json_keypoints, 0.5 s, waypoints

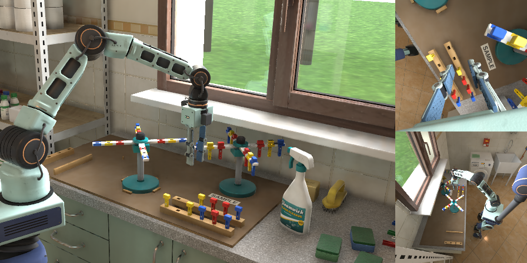R 568 -101 1089, 0 1 -100, 99 16 0, 36. Base. Camera -347 -1251 1695, 59 74 -33, 79 -61 4
{"arm": {"points": [568.3, -102.1, 1209.1, 540.2, -105.4, 1089.2, 595.5, -96.3, 1089.1]}, "base": [0.0, 0.0, 0.000]}

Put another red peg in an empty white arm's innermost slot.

{"arm": {"points": [570.3, -205.7, 1146.3, 543.7, -213.9, 1026.3, 596.9, -196.1, 1026.4]}}
